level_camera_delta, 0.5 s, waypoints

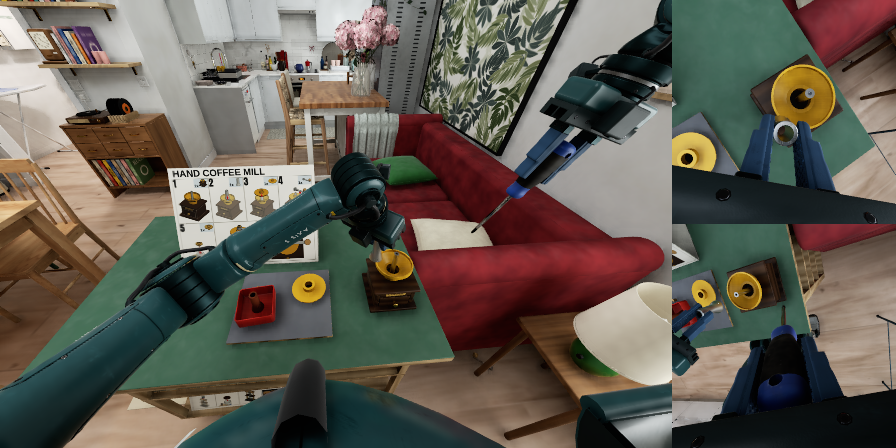R 326 171 335, -29 96 3, 96 29 5, 33. L 91 339 344, 29 89 35, 76 0 -65, 19. Base. Head -6 40. Camera 1408, 0 64 76, 100 0 0

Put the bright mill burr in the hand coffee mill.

R500499500500500500467 L552502519500506500481 B500500500 E499500
